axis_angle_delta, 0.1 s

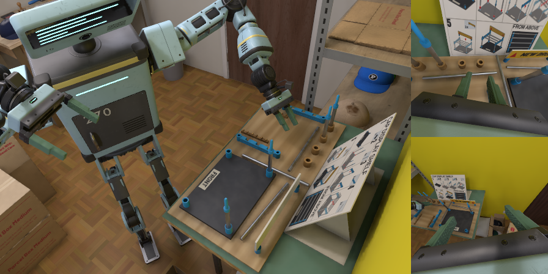R 446 -101 510, 61 56 -57, 70 -71 5, 110. L 383 567 141, 72 10 -69, 14 -99 0, 35. Base. Camera 1010 -37 937, -66 27 -70, 47 88 -10

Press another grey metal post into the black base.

right position: 0.1 0.0 0.0
left position: 0.4 5.6 -0.4; rotation: -0.05 0.17 0.98 4.1
base: 0.0 0.0 0.0
